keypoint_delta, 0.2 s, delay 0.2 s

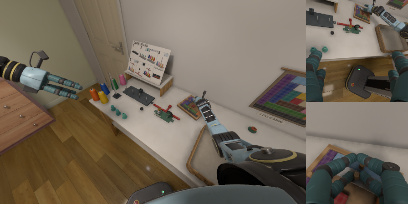R 406 636 616, 35 58 74, 90 0 -43, 0, tips 19 -7 131, 19 6 130, -19 11 131, -19 -13 131. L -310 263 313, 70 68 24, 63 -41 -66, 112, tips 19 66 131, 19 -66 131, -19 -66 131, -19 66 131. Base. Camera 698, 0 73 68, 100 0 0

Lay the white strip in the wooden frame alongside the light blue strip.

R502500501t500502499i500497499m500495498r500506498 L500500500 B500500500
